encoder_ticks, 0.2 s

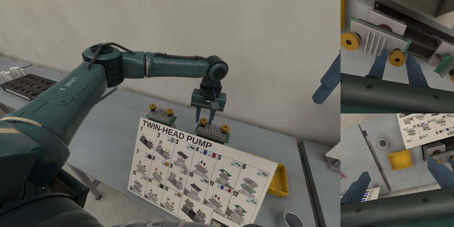R joints 136 34 -104 98 -51 98 -118, 394 -137 477, 0 0 -100, 0 100 0, 110. L joints 94 26 -100 79 95 -83 64, 534 127 218, 0 1 -100, -21 98 1, 37. Torso joints 448. Base. Head 29 40. Camera 104 41 605, 67 37 -64, 48 -88 0
3594,2440,864,3163,1462,3164,700,110,3120,2348,914,2950,3129,1099,2780,37,448,0,0,2048,2373,2504

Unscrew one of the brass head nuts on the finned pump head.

3594,2440,864,3162,1463,3165,700,110,3121,2349,914,2952,3128,1101,2457,37,447,0,0,2048,2373,2504
